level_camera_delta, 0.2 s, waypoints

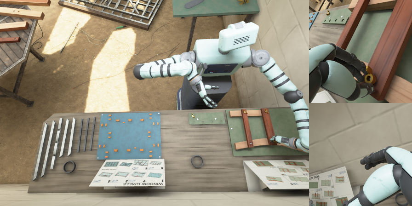R 270 800 333, 91 34 -22, -24 1 -97, 81, tips 13 -10 103, 18 89 104, 3 90 105. L 747 1196 167, 10 99 -5, 90 -11 -42, 13, tips 12 -25 104, 20 -53 106, 5 -49 105. Base. Camera 2136, -5 93 36, 100 5 0

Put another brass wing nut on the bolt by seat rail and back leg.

R500500500t500500500 L501489500500460498504t500503500i500498499m500497500 B500500500
